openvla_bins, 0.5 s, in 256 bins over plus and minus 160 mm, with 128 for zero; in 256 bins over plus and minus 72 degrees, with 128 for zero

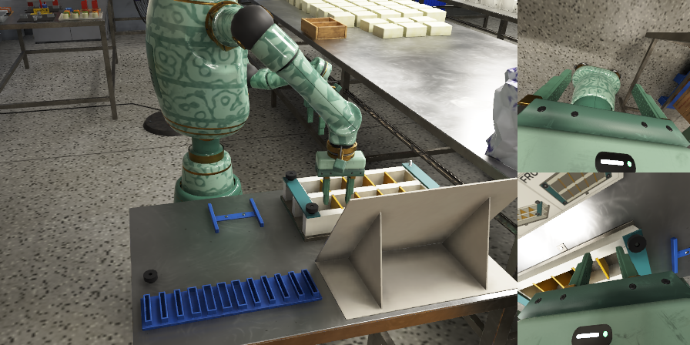R 193 64 1224, 0 88 47, -100 2 -4, 44. L 210 -175 1834, -1 88 47, 24 46 -86, 110. Base. Camera 1545, 1 -88 -47

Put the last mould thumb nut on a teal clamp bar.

26 147 92 129 68 96 101 128 128 128 128 128 128 255 128 128 128
